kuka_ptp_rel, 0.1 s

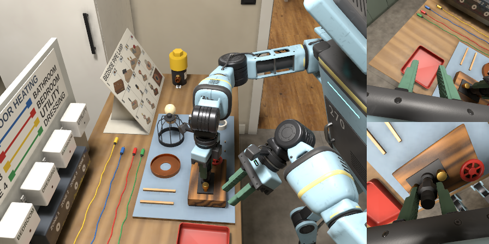R joints 102 11 -82 78 82 -95 -79, 526 -21 116, -1 0 -100, -58 -82 0, 32. L joints 109 44 -79 129 -130 96 84, 506 177 240, 70 7 -71, 9 -100 0, 35. Torso joints 461. Base. Camera 680 700 927, -10 -76 -64, -99 16 -4

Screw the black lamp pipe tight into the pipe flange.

R: PTP_REL {A1 -0.28, A2 -0.19, A3 0.40, A4 0.06, A5 -0.72, A6 -0.49, A7 12.08}
R: GRIP(20.1)
